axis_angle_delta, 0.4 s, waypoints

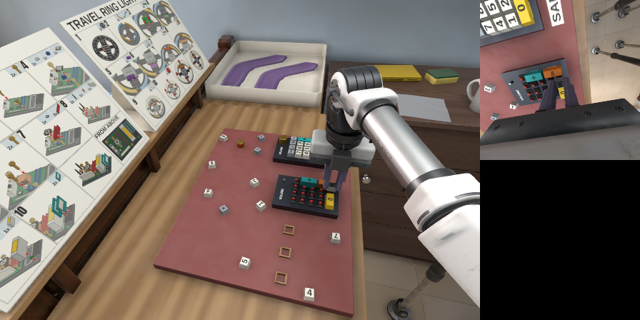R 556 22 939, 0 0 -100, -100 -3 0, 15. Camera 606 467 1387, 25 -70 -67, -96 -29 -6

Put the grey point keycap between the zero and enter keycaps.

position: 0.0 0.0 -0.6; rotation: -0.12 0.59 -0.80 0.1; gripper: 0.0
